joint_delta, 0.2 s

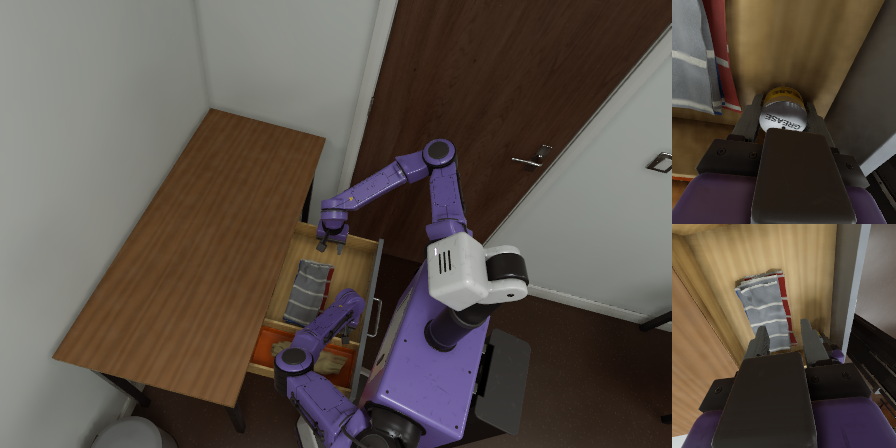R joints 126 68 31 122 69 78 -77, 383 -313 221, -9 -2 -100, -97 -21 10, 46. L joints 60 -17 60 74 -94 -76 48, 248 -155 23, 0 0 -100, -98 -21 0, 57. Torso joints 843. Base. Camera 228 375 1365, 13 -56 -82, -90 -41 14

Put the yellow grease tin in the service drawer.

L496498497493498504496494 B500500500
